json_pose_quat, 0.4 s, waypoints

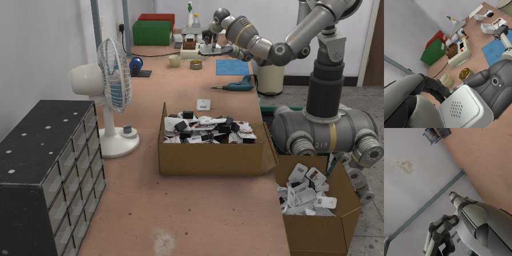R 602 -31 983, 52 20 83, 81 18 -55, 25, tips 47 87 62, 23 120 82, 3 128 86, -15 122 82, -33 101 74. L 611 -8 954, 12 -9 -99, -29 95 -12, 49, tips 12 -6 104, 21 -68 105, 6 -68 104, -8 -36 47, -19 -35 43. Camera 791 1845 1533, -4 -88 -48, -100 5 -1
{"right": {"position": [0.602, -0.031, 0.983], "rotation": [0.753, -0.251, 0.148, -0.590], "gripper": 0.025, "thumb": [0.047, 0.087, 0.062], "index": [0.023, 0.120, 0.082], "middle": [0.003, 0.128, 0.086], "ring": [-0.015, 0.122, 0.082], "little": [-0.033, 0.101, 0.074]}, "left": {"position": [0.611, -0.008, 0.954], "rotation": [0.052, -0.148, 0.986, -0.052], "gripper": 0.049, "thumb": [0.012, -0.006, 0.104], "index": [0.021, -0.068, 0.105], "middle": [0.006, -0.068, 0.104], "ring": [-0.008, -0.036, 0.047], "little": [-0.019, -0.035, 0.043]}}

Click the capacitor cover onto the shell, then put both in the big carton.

{"right": {"rotation": [0.754, -0.249, 0.148, -0.590], "gripper": 0.024, "thumb": [0.047, 0.088, 0.063], "middle": [0.003, 0.129, 0.086], "ring": [-0.015, 0.121, 0.082], "little": [-0.032, 0.099, 0.076]}, "left": {"position": [0.611, -0.008, 0.953], "rotation": [0.050, -0.149, 0.986, -0.053], "thumb": [0.012, -0.005, 0.104], "index": [0.020, -0.069, 0.105], "middle": [0.006, -0.069, 0.105], "ring": [-0.008, -0.035, 0.048], "little": [-0.018, -0.035, 0.043]}}
